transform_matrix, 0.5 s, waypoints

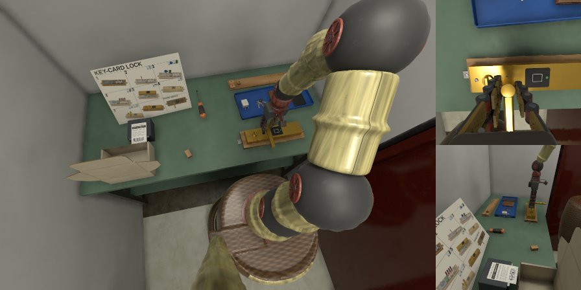R 430 -132 127, 0 1 -100, 3 -100 -1, 24. Base. Camera 34 180 943, 38 -7 -92, -17 -99 0
matrix: 0.999 0.033 0.004 0.430 0.033 -0.999 0.009 -0.132 0.005 -0.009 -1.000 0.127; gripper: 0.024
base: 0.000 0.000 0.000

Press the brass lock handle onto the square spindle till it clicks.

matrix: 0.999 0.033 0.003 0.430 0.033 -0.999 0.006 -0.133 0.004 -0.006 -1.000 0.109; gripper: 0.000
